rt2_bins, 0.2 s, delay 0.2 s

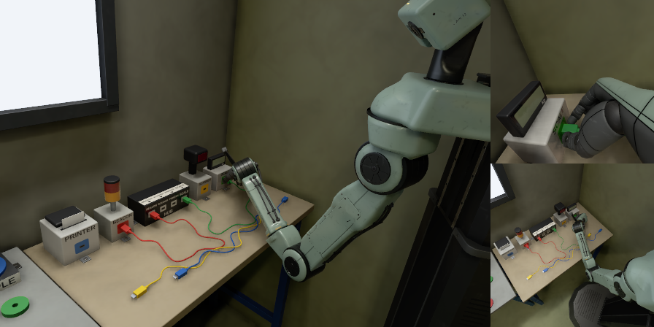R 526 -504 49, 62 -38 -69, -52 -86 0, 5, tips 18 40 148, 21 75 151, 8 54 76, -13 51 67. Base. Camera 283 722 666, 13 -91 -40, -98 -19 10

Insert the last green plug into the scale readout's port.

0 128 128 128 128 128 128 226 128 127 128 128 129 128 128 127 133 128 127 132 128 128 128
